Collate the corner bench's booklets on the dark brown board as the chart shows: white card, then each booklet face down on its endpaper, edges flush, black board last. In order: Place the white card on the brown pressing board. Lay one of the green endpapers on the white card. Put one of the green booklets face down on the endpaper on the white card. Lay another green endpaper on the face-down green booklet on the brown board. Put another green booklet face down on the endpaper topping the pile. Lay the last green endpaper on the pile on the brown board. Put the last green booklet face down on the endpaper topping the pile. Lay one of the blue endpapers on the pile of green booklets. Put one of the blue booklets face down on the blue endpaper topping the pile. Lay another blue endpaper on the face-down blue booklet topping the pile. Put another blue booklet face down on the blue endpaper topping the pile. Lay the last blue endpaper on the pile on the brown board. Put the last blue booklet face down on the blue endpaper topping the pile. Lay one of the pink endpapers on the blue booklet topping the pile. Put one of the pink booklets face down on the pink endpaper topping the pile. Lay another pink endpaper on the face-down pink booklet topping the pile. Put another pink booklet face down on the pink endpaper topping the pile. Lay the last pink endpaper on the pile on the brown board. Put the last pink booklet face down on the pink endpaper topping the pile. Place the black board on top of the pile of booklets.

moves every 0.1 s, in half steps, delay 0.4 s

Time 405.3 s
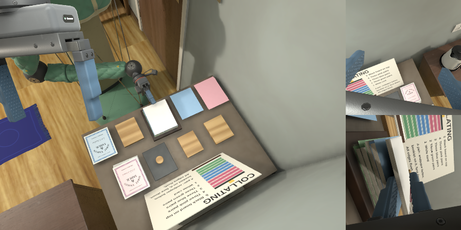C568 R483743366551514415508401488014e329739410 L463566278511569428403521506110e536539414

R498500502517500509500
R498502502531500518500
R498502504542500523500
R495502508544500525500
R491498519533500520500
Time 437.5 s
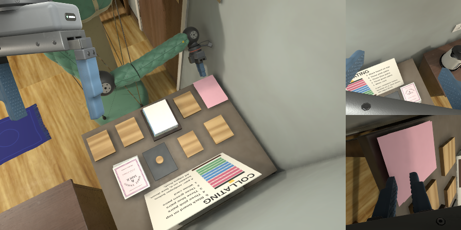C568 R547752411535562430528422445020e422717381 L463565278511569428402521506110e536539414

R502484494
R498480500
R496480502
R496486500
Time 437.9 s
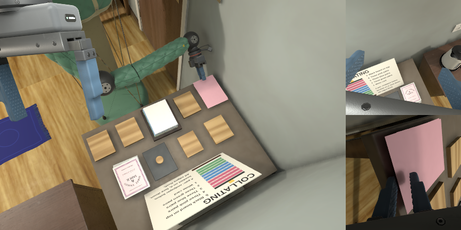C568 R548756409535562430528421445020e422717381 L463566278511569428402521506110e536539414

hold
R498496500
R498496500500500500480
hold
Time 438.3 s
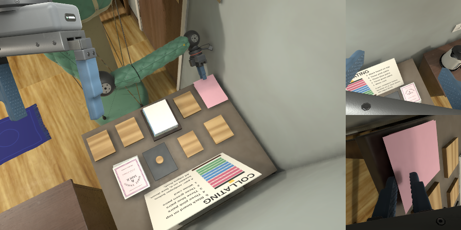C568 R548753409535562430528422445020e422717381 L463565278511569428402521506110e536539414

hold
hold
hold
hold
hold
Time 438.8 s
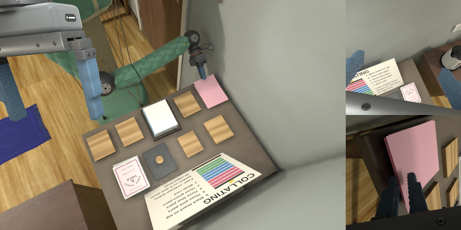C568 R548753409535562430528422445001e422717380 L463566278511569428402521506110e536539414

hold
R496496500
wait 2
R500474494488500493500
R503450488473500486500
R505430484465500482500
R505424484463500482500e530470470
R507412482461500480500
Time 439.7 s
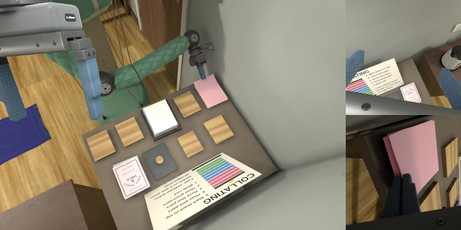C568 R548753409535562430528422445001e422717380 L463566278511569428402521506110e536539414

R507406482463500482500e525476478
R507408484467500484500e506496500
R503420486475500487500e489512513
R487440483486502493500e473524514
